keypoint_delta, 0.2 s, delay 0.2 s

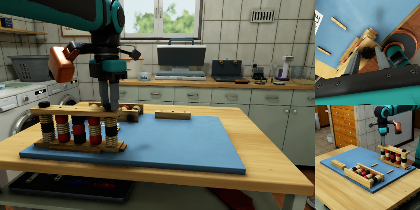R -133 144 537, 0 100 0, 72 0 -70, 38. Camera 1180, 0 26 96, 100 0 0

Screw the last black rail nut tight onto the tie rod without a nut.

R500500500527500473473500526
